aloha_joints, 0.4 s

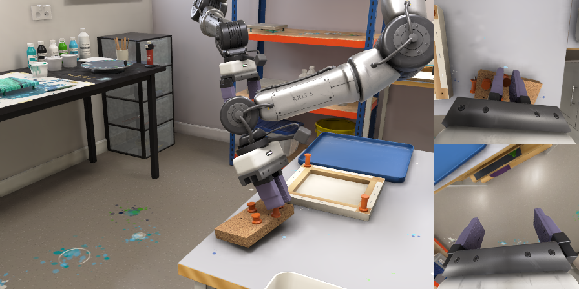R joints 19 33 -81 117 32 -74 -33, 201 -56 159, -10 24 -97, 92 38 0, 94. L joints 6 28 -31 80 9 -97 142, 343 374 75, -25 46 -85, 88 47 0, 15. Torso joints 622. Base. Camera 757 1032 462, -38 -86 -34, -92 40 0
[0.103, 0.487, -0.538, 1.395, 0.156, -1.700, 2.485, 0.16, 0.339, 0.584, -1.421, 2.047, 0.559, -1.298, -0.575, 1.00, 0.622, 0.000, 0.000, 0.000]

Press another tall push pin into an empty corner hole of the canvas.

[0.102, 0.491, -0.533, 1.390, 0.161, -1.688, 2.480, 0.00, 0.339, 0.583, -1.421, 2.047, 0.559, -1.299, -0.575, 1.00, 0.622, 0.000, 0.000, 0.000]
